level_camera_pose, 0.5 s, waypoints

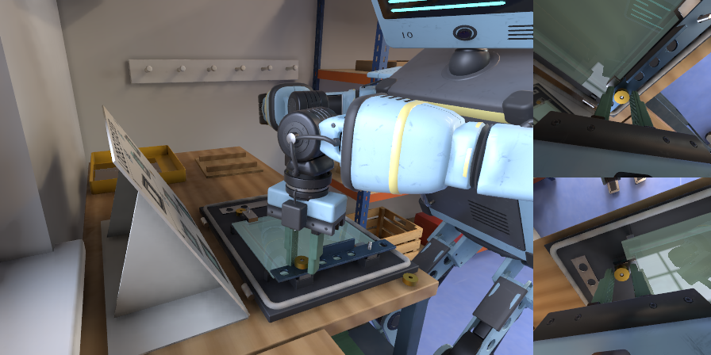R 91 317 726, 1 100 0, 35 0 -94, 29. L 61 314 460, 0 100 -1, 82 0 -57, 29. Base. Camera 372, 0 35 94, 100 -1 0
R523579432501600500535500406029 L515579365500600499582500443029 B500500500

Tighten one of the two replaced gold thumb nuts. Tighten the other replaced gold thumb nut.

R523580432500600500600500493029 L515579365500600499586501550029
